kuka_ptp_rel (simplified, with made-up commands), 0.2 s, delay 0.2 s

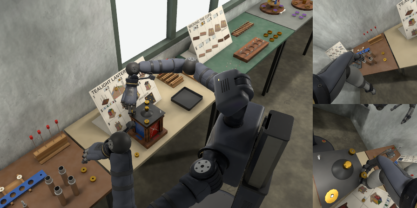R joints 89 29 -82 74 120 -81 -65, 557 -76 187, 1 0 -100, -31 95 0, 16, tips 16 31 125, 24 61 125, 6 63 126, -10 43 56, -22 41 51. L joints 67 63 -18 119 76 -114 38, 442 343 347, 0 0 -100, -100 0 0, 96, tips 15 12 123, 21 -106 124, 4 -106 125, -13 -107 122, -28 -104 102. Torso joints 606. Base. Camera -26 826 1287, 32 -64 -70, -90 -45 0

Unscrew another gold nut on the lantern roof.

R: PTP_REL {A1 -0.01, A2 0.13, A3 0.01, A4 0.31, A5 -0.11, A6 0.12, A7 -0.03}
R: GRIP(1.5)
R: SET_thumb({thumb_x -2.3, thumb_y -0.7, thumb_z 0.2})
R: SET_middle({middle_x 0.2, middle_y -1.2, middle_z -0.9})
